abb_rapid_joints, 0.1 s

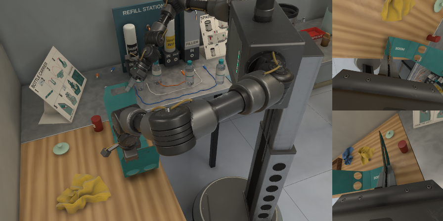R joints 85 46 -118 108 -11 -25 -58, 602 -192 253, 60 45 -66, 31 -89 -33, 2. L joints 102 41 -124 102 -44 6 -10, 549 247 263, 12 -30 -95, 32 -89 33, 2. Torso joints 929. Base. Camera 359 988 1144, 4 -75 -66, -100 0 -5
T_ROB_R: MoveAbsJ [85.4,46.2,-117.9,108.3,-11.3,-25.1,-58.3], vmax, fine, tool0;
T_ROB_R: g_MoveTo 2.3;
T_ROB_L: MoveAbsJ [101.5,40.9,-123.8,101.8,-43.8,6.3,-9.6], vmax, fine, tool0;
T_ROB_L: g_MoveTo 2.4;
Set_torso [928.7];
Set_base [0.0,0.0,0.0];

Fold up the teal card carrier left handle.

T_ROB_R: MoveAbsJ [90.4,38.6,-118.3,114.2,-22.6,-37.6,-50.8], vmax, fine, tool0;
T_ROB_R: g_MoveTo 0.3;
T_ROB_L: MoveAbsJ [104.7,29.1,-123.0,97.6,-52.3,9.5,-1.6], vmax, fine, tool0;
T_ROB_L: g_MoveTo 0.0;
Set_base [-0.1,0.0,0.0];
